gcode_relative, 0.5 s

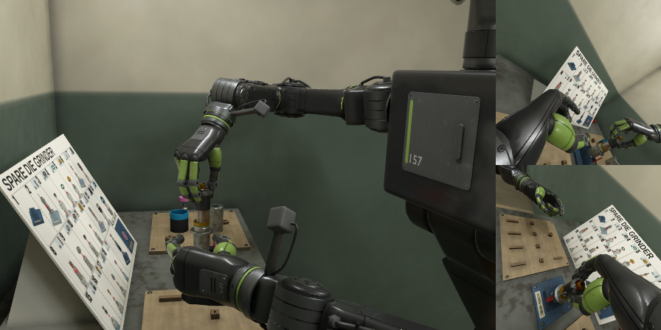R 434 -266 164, -1 3 -100, 85 53 1, 25, tips 15 26 124, 24 66 126, 6 66 125, -10 43 56, -22 42 51. L 499 -26 162, -18 -98 0, -98 18 0, 25, tips 15 -19 124, 15 -74 125, 7 -43 74, -10 -40 66, -21 -39 59. Base. Camera 651 616 415, -33 -92 -20, -94 33 2

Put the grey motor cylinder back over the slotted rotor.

T1 G91 G1 X1.1 Y-0.8 Z-11.3 A0.0 B0.0 C0.0 S10.5
T2 G91 G1 X0.0 Y0.0 Z0.0 A0.0 B0.0 C0.0 S24.4
